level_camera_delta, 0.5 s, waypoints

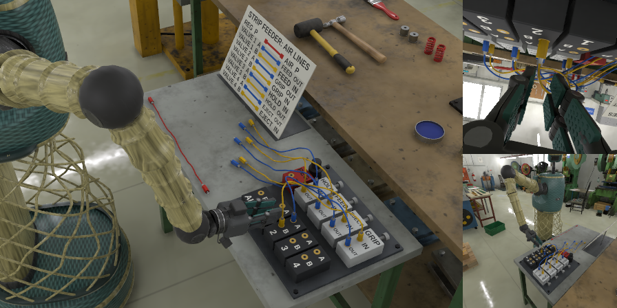R 106 1189 1038, 86 26 44, -43 -9 90, 23. Base. Camera 2052, 0 69 73, 100 0 0

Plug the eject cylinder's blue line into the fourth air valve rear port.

R498419524499508562500 B500500500
